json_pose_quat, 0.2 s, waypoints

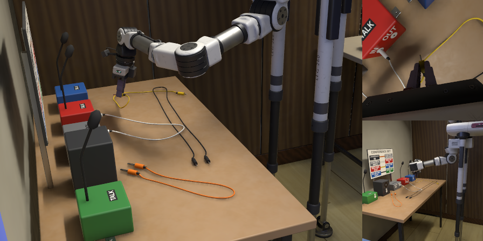R 735 -228 89, 21 -12 -97, -50 -87 0, 11. Base. Camera 983 1431 703, -25 -88 -41, -95 30 -5
{"arm": {"position": [0.735, -0.228, 0.089], "rotation": [0.031, 0.959, -0.257, 0.119], "gripper": 0.011}, "base": [0.000, 0.000, 0.000]}

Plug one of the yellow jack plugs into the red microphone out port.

{"arm": {"position": [0.766, -0.217, 0.070], "rotation": [0.005, 0.988, -0.084, 0.128], "gripper": 0.000}}
